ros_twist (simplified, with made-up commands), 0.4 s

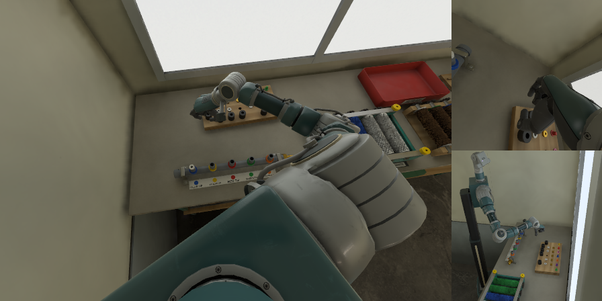R 493 -206 127, 1 -1 -100, 70 71 0, 18, tips 17 23 107, 17 70 108, 6 43 74, -10 40 66, -21 39 60. Base. Head -34 66. Camera 102 -39 754, 33 -23 -91, -57 -82 0

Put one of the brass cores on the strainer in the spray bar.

twist: {linear: {x: 0.146, y: -0.170, z: -0.023}, angular: {x: 0.01, y: 0.00, z: -0.24}}
gripper: {position: 0.018}
thumb: {thumb_x: 0.000, thumb_y: 0.000, thumb_z: 0.000}
index: {index_x: 0.000, index_y: 0.000, index_z: 0.000}
middle: {middle_x: 0.000, middle_y: 0.000, middle_z: 0.000}
ring: {ring_x: 0.000, ring_y: 0.000, ring_z: 0.000}
little: {little_x: 0.000, little_y: 0.000, little_z: 0.000}
cmd_vel: {linear: {x: 0.000, y: 0.000}, angular: {z: 0.000}}
head: {pan: 0.00, tilt: 0.00}
